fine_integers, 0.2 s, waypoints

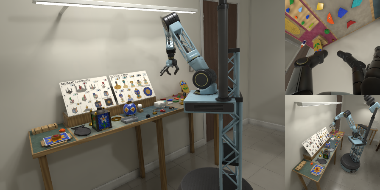R 442 -627 296, 9 -44 -89, 97 25 -3, 28, tips 0 -27 175, 30 125 157, 0 25 178, -30 125 157. Base. Camera -53 1395 502, 39 -90 -20, -92 -38 -9
44246,-62695,29646,16784,21913,-4348,2833,0,-2689,17533,3034,12458,15682,0,2473,17815,-3034,12482,15693,0,0,0

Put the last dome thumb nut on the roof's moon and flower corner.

44933,-63762,28021,15844,22821,-4277,2842,0,-2700,17529,3034,12406,15739,0,2472,17821,-3034,12478,15697,-3,0,-1
